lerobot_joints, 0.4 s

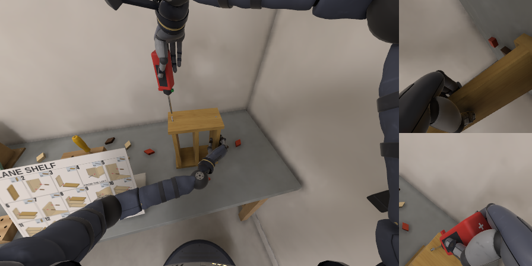R joints 130 5 -106 77 104 -64 53, 557 97 481, -2 3 -100, 94 34 -1, 26, tips 38 30 121, 15 74 125, 3 68 124, -12 61 120, -28 68 109. L joints 33 14 -75 90 -59 -41 5, 577 -74 142, 99 15 1, -15 99 1, 10, tips 15 -33 124, 20 -57 125, 4 -58 125, -12 -58 122, -28 -57 110. Torso joints 780. Base. Head 0 47. Camera 130 -1 671, 68 0 -73, 0 -100 0
{"right_j1.pos": 129.6, "right_j2.pos": 5.2, "right_j3.pos": -106.1, "right_j4.pos": 77.0, "right_j5.pos": 104.1, "right_j6.pos": -63.5, "right_j7.pos": 53.0, "right_grip.pos": 27, "right_thumb_x.pos": 38.5, "right_thumb_y.pos": 30.4, "right_thumb_z.pos": 120.5, "right_index_x.pos": 14.9, "right_index_y.pos": 74.3, "right_index_z.pos": 124.7, "right_middle_x.pos": 3.4, "right_middle_y.pos": 68.2, "right_middle_z.pos": 124.4, "right_ring_x.pos": -12.1, "right_ring_y.pos": 60.6, "right_ring_z.pos": 120.3, "right_little_x.pos": -28.0, "right_little_y.pos": 67.9, "right_little_z.pos": 109.2, "left_j1.pos": 32.8, "left_j2.pos": 14.1, "left_j3.pos": -74.7, "left_j4.pos": 89.9, "left_j5.pos": -58.7, "left_j6.pos": -41.0, "left_j7.pos": 4.5, "left_grip.pos": 10, "left_thumb_x.pos": 15.0, "left_thumb_y.pos": -32.8, "left_thumb_z.pos": 124.4, "left_index_x.pos": 20.1, "left_index_y.pos": -57.5, "left_index_z.pos": 125.2, "left_middle_x.pos": 4.2, "left_middle_y.pos": -58.0, "left_middle_z.pos": 125.5, "left_ring_x.pos": -12.2, "left_ring_y.pos": -58.3, "left_ring_z.pos": 121.8, "left_little_x.pos": -27.8, "left_little_y.pos": -57.1, "left_little_z.pos": 109.6, "t1.pos": 779.8, "forward.pos": 0.0, "left.pos": 0.0, "turn_left.pos": 0.0, "pan.pos": 0.0, "tilt.pos": 47.0}

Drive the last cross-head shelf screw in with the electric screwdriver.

{"right_j1.pos": 128.7, "right_j2.pos": 5.7, "right_j3.pos": -106.7, "right_j4.pos": 79.0, "right_j5.pos": 102.2, "right_j6.pos": -61.3, "right_j7.pos": 55.2, "right_grip.pos": 12, "right_thumb_x.pos": 28.0, "right_thumb_y.pos": 76.5, "right_thumb_z.pos": 92.0, "right_index_x.pos": 20.3, "right_index_y.pos": 37.6, "right_index_z.pos": 111.1, "right_middle_x.pos": 5.1, "right_middle_y.pos": 53.8, "right_middle_z.pos": 118.8, "right_ring_x.pos": -12.0, "right_ring_y.pos": 60.5, "right_ring_z.pos": 120.3, "right_little_x.pos": -28.0, "right_little_y.pos": 67.8, "right_little_z.pos": 109.2, "left_j1.pos": 32.6, "left_j2.pos": 14.2, "left_j3.pos": -74.6, "left_j4.pos": 89.9, "left_j5.pos": -59.2, "left_j6.pos": -40.8, "left_j7.pos": 5.3, "left_grip.pos": 0, "left_thumb_x.pos": 18.0, "left_thumb_y.pos": -66.8, "left_thumb_z.pos": 109.4, "left_index_x.pos": 19.7, "left_index_y.pos": -39.9, "left_index_z.pos": 117.7, "left_middle_x.pos": 4.2, "left_middle_y.pos": -49.0, "left_middle_z.pos": 121.5, "left_ring_x.pos": -11.6, "left_ring_y.pos": -54.8, "left_ring_z.pos": 120.2, "left_little_x.pos": -26.9, "left_little_y.pos": -52.6, "left_little_z.pos": 107.6, "t1.pos": 779.9, "forward.pos": -0.1, "left.pos": 0.0, "turn_left.pos": 0.0, "pan.pos": -0.1, "tilt.pos": 47.1}
